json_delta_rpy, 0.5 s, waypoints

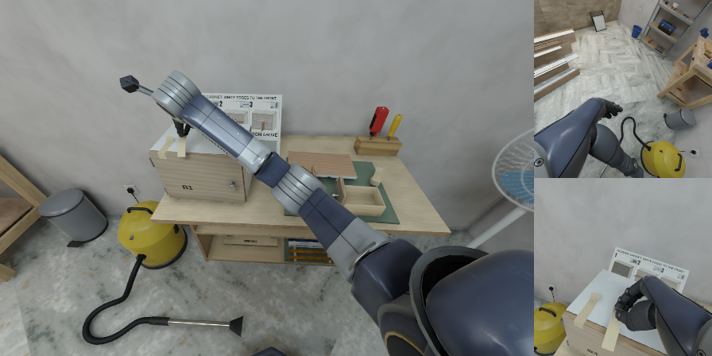R 697 28 287, 30 31 -90, 89 -42 16, 0, tips 15 43 124, 23 53 125, 6 54 125, -10 43 56, -22 41 51. L 328 436 288, 78 5 -62, 37 -84 39, 96, tips 15 12 123, 21 -106 124, 4 -106 125, -13 -107 122, -28 -104 102. Base. Head -20 43. Camera 111 -26 598, 69 -25 -68, -34 -94 0

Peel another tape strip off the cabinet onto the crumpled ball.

{"right": {"position": {"x": -36.1, "y": -55.5, "z": 0.4}, "rotation": {"roll": 0.9, "pitch": 0.2, "yaw": -0.5}, "thumb": {"thumb_x": 1.8, "thumb_y": 10.2, "thumb_z": -3.5}, "index": {"index_x": -1.2, "index_y": -5.6, "index_z": -2.2}, "middle": {"middle_x": -0.3, "middle_y": -4.9, "middle_z": -2.4}, "ring": {"ring_x": -0.1, "ring_y": 0.4, "ring_z": -0.2}, "little": {"little_x": 0.4, "little_y": 0.0, "little_z": 0.0}}, "left": {"position": {"x": 0.0, "y": -0.2, "z": 0.0}, "rotation": {"roll": 0.1, "pitch": 0.0, "yaw": 0.0}}, "base": {"forward": 0.1, "left": 0.0, "turn_left": 0.0}}
